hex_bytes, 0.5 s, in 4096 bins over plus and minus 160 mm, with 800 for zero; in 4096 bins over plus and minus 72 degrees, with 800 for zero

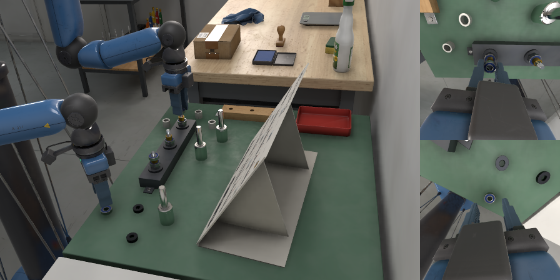R -297 614 749, 0 100 0, 46 0 -89, 50. L -127 576 1085, 0 100 0, -43 0 -90, 26. Base. Camera 669, -4 54 84, 100 7 0

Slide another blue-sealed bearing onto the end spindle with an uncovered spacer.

8008008008008008007928047FF884800800800FF8800800800
